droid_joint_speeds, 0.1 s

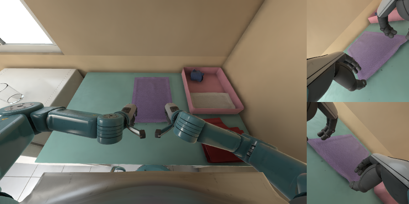R joints 36 26 -64 137 0 -106 63, 372 -74 874, 7 0 -100, 99 8 7, 31, tips 15 24 125, 21 70 125, 4 70 125. L joints 64 36 -91 140 15 -101 92, 368 97 874, 7 -1 -100, -100 5 -7, 32, tips 15 -23 124, 21 -70 125, 4 -70 125. Torso joints 289. Base. Head 0 55. Camera 147 0 1333, 57 0 -82, 0 -100 0

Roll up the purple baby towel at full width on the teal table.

[-0.13, 0.10, -0.05, -0.25, -0.04, 0.36, 0.02, 0.67, 0.000, 0.000, 0.000, 0.000, 0.000, 0.000, 0.000, 0.000, 0.000, 0.03, -0.03, -0.30, -0.28, -0.10, 0.27, 0.19, 0.67, 0.000, 0.000, 0.000, 0.000, 0.000, 0.000, 0.000, 0.000, 0.000, -0.001, 0.000, 0.000, 0.00, 0.00, 0.00]
